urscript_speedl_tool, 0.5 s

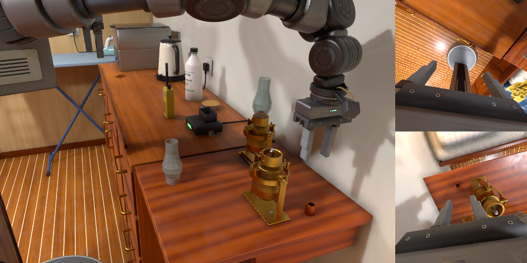R 260 324 585, 0 100 0, -94 0 -33, 42. L -339 196 1033, 0 100 0, 56 0 -83, 110. Camera 490, 0 43 90, 100 -1 0

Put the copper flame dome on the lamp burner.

speedl(in_tool([0.011, -0.016, 0.139, 0.00, 0.00, -0.63]), a=5) # right
rq_move(157) # right
speedl(in_tool([0.000, 0.000, 0.000, 0.00, 0.00, 0.00]), a=5) # left
rq_move(0) # left
